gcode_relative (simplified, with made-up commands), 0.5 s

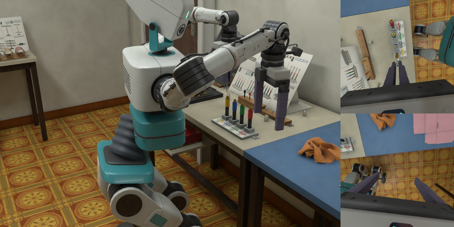R 306 -405 242, 0 0 -100, 0 -100 0, 128. L 384 118 199, 0 0 -100, -97 -25 0, 10. Base. Camera -241 -1393 718, 22 90 -39, 97 -24 -2

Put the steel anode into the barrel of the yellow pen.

T2 G91 G1 X2.3 Y-7.9 Z-10.0 A1.3 B0.6 C0.0 S0.0
